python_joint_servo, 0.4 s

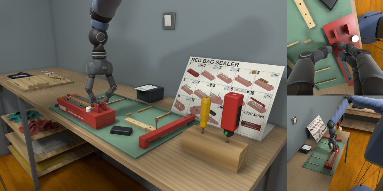R joints 88 25 -119 111 -62 -11 6, 616 -70 107, -1 0 -100, -97 22 1, 17, tips 0 -21 176, 15 20 178, -15 19 178. Torso joints 898. Camera 260 -917 406, 54 79 -30, 82 -57 0
arm.servo_j([1.540, 0.434, -2.084, 1.932, -1.090, -0.198, 0.111])
arm.gripper.move(0.017)
arm.move_thumb(0.000, -0.021, 0.176)
arm.move_index(0.015, 0.020, 0.178)
arm.move_middle(-0.015, 0.019, 0.178)
torso.move(0.898)

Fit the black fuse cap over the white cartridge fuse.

arm.servo_j([1.536, 0.443, -2.083, 1.981, -1.101, -0.222, 0.147])
arm.gripper.move(0.018)
arm.move_thumb(0.000, -0.020, 0.176)
arm.move_middle(-0.015, 0.020, 0.178)
